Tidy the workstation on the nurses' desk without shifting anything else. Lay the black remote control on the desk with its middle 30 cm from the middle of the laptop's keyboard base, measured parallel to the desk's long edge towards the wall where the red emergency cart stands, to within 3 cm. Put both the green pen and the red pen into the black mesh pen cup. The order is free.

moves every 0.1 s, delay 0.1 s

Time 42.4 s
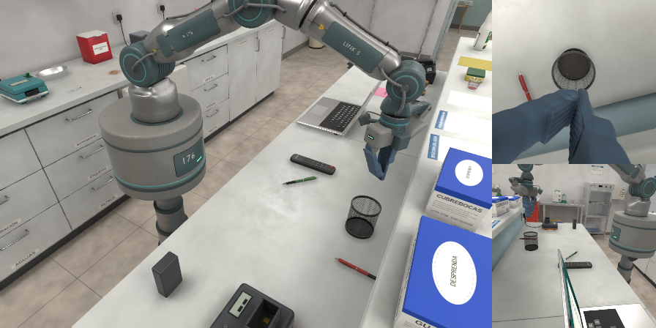C536 R586629409500600498592501540000e506531450

hold
hold
R498499499501503498500
R498500497503505496510
R496501495505509494507
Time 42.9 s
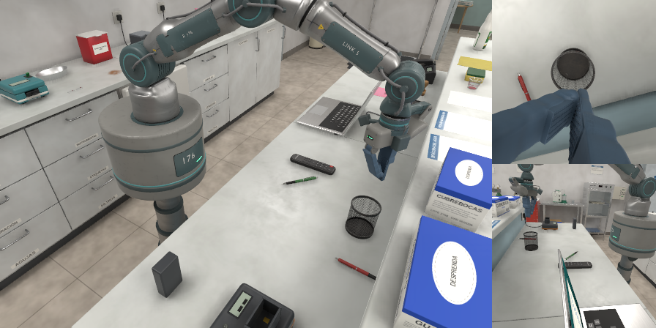C536 R586629408502600499593499537000e505531450

R495502493507512493509
R495502492509514491500
R495502492509514491504
R495502492509515490500
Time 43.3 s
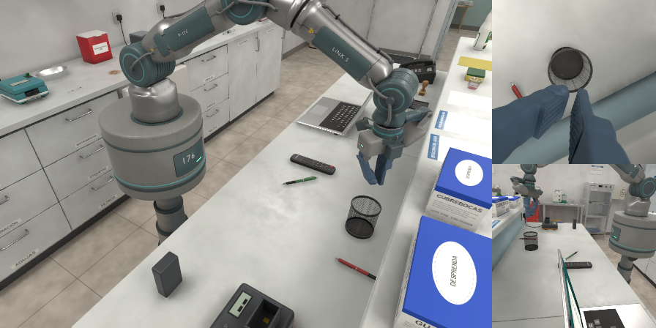C536 R584631405513599508597486520011e502529446

R496501492509515490504
R495502492509515490500
R495502491509514491503
R495502491509515491500
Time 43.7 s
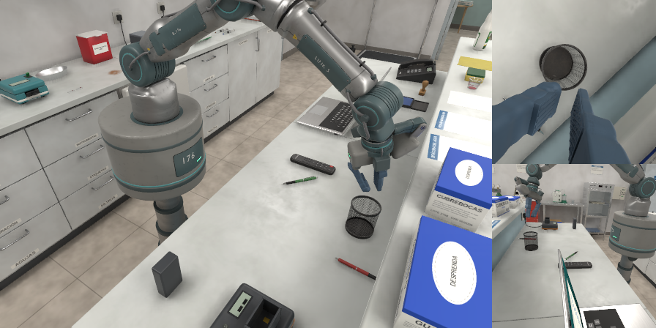C536 R583632402529594516596471497019e497526441

R496501491509515490504
R496502492509515490500
R496503491508515491500
R496505491508515491500
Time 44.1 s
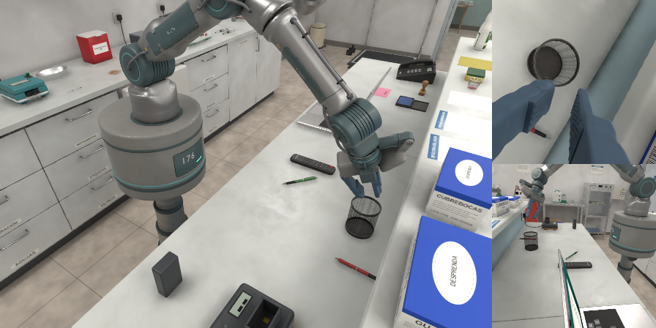C536 R582633398545587519588460472023e492524437

R495505491509515490504
R495506491509515490500
R496506491509515490500
R496507491509514491500
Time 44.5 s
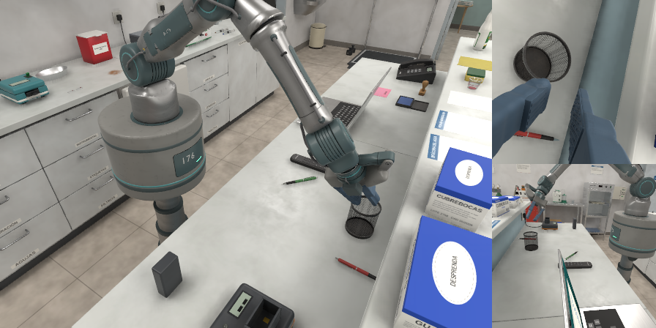C536 R580636393561577518573454449027e488524432

R495507490509515491503
R495508490508515490500
R495509490508515490500
R496510490509515490500
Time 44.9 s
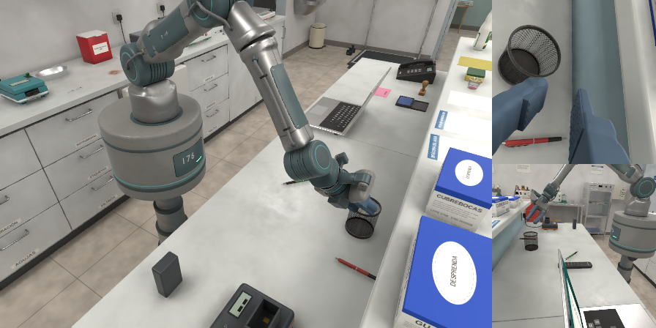C536 R578640389574566513554453430030e486526428

R496510490509515490500
R495511490509515490500
R495511490509515491500
R495512490508515491500
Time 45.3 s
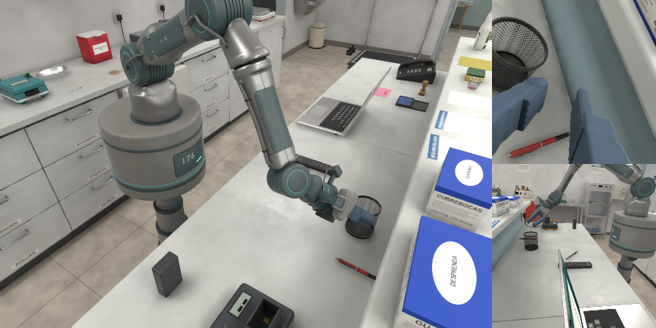C536 R576645384584554504531458415030e486531424

R495513490508515491500
R494514490508515490500
R494513489509515490500
R494514489509515490500
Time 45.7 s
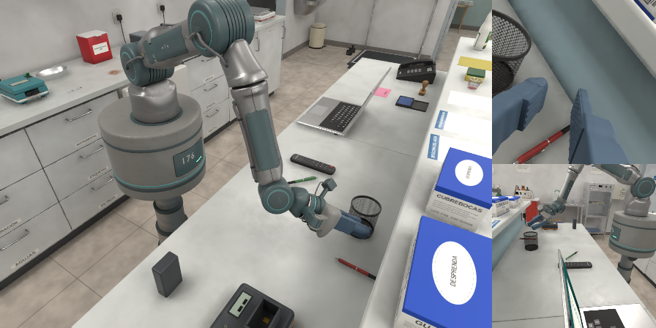C536 R575651380590543491507466406030e487538420

R495513489509515491500
R495515490508515491500
R495515490508515491500
R495521492507513492500
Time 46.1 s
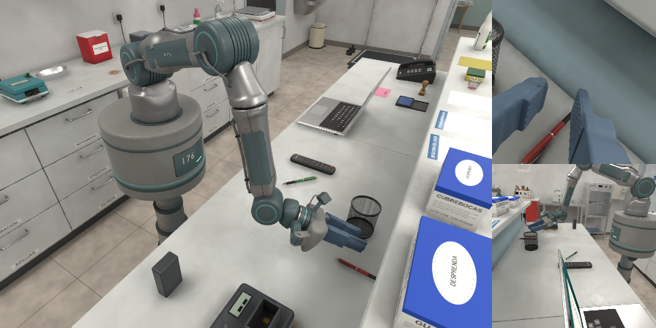C536 R572657375592532476483479404030e489547417

R496524495505510493500
R497525498503507496500
R499521500502505497500
R500512501
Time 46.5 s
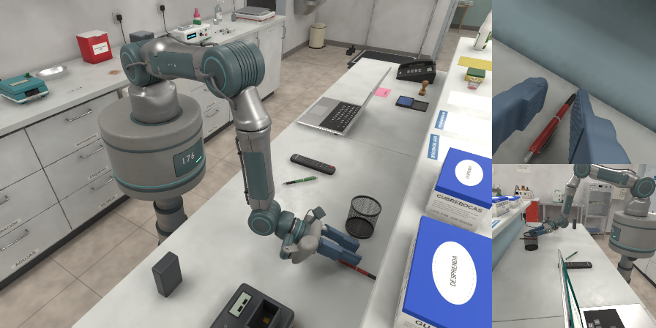C536 R571667372590527466469488406030e493559416

hold
hold
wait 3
R499497502
hold
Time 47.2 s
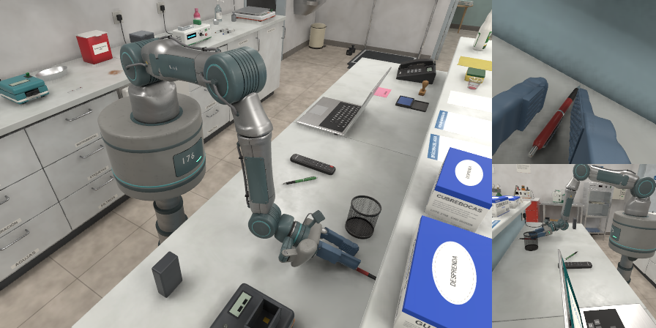C536 R571670372590526466467489406030e494563416

hold
hold
hold
R501500500
R502501499
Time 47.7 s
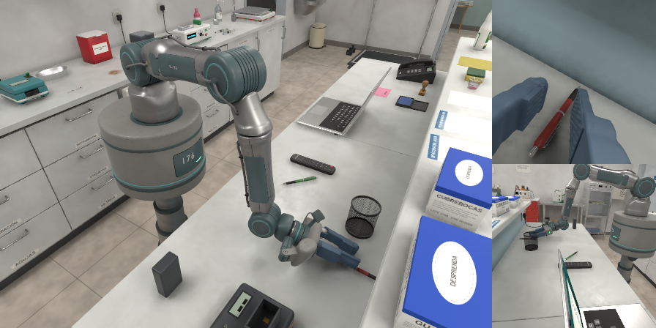C536 R571669372590526466467489406030e494562416

R503502498
R502502498
R501502499
R500503500
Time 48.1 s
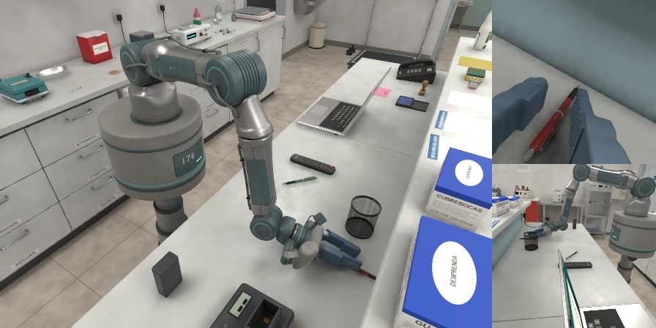C536 R572671371590526466467489406030e494564416

R500503501
R500504501
R500504501
R499504501
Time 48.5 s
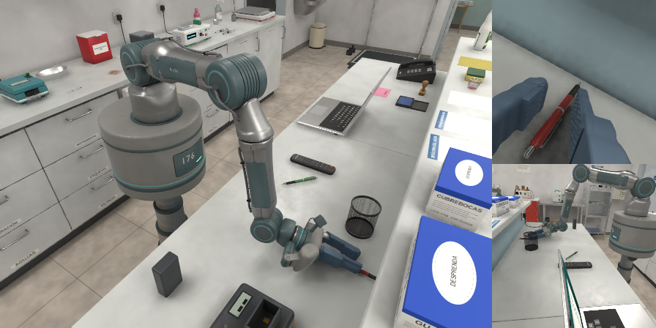C536 R573673371590526466467489406030e494566416

R499503501
R499498501
hold
hold
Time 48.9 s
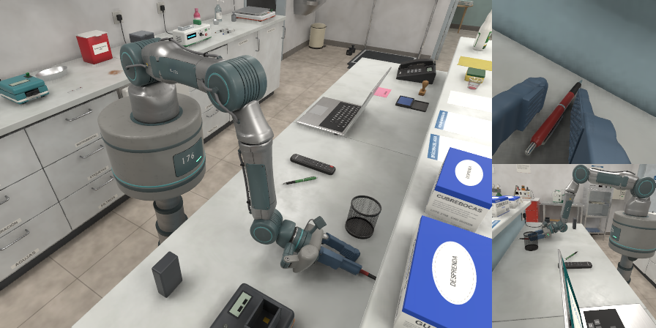C536 R572674371590526466467489406030e494567416

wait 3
R502499506
R503499510500500500493
R503500509
R501501505500500500488
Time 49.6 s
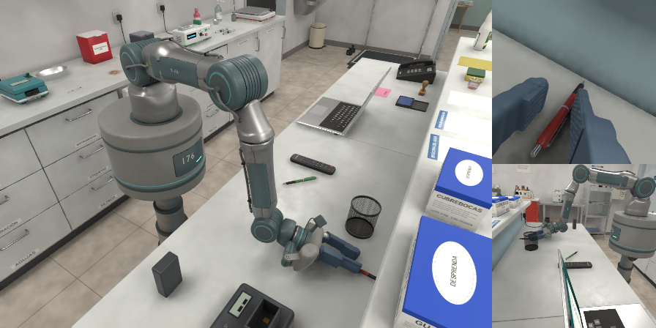C536 R573674372590526466467489406030e495567417

R500501502
R499500501500500500494
R499501501
R499500501500500500494
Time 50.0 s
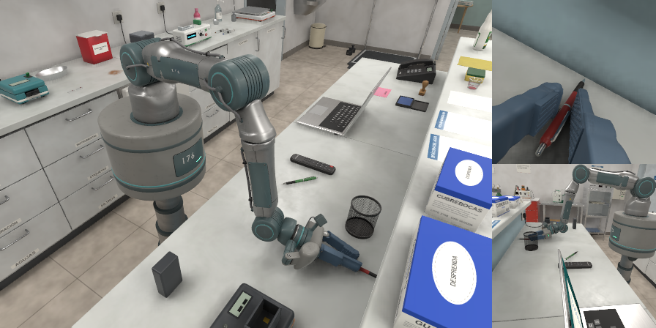C536 R573675373590526466467489406012e496567417

R499500501500500500494
R500500501500500500495
hold
hold
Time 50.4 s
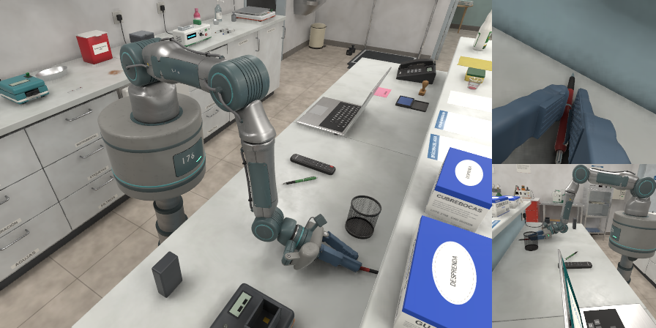C536 R573675373590526466467489406008e496567417

hold
R499490501
R499480501
R500467501500499501500
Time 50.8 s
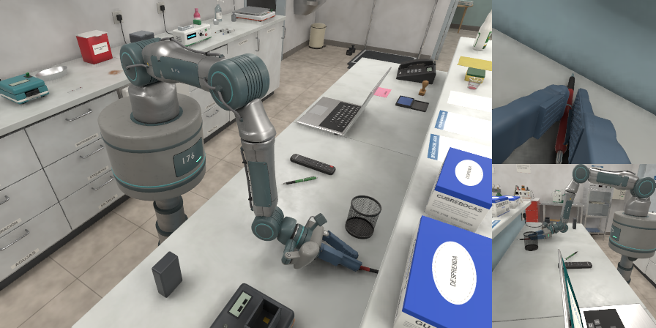C536 R573673373590526466467489406008e496567417

R500460502501497501500
R501454504504493503500
R501455507506489505500
R501465512508486507500
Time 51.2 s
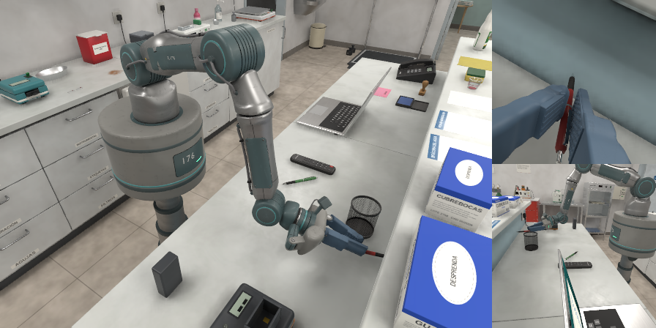C536 R574657374591530472473492404008e492552418

R502478516509484507500
R503487517509483507500
R502488517509483507500
R501487517509484508500
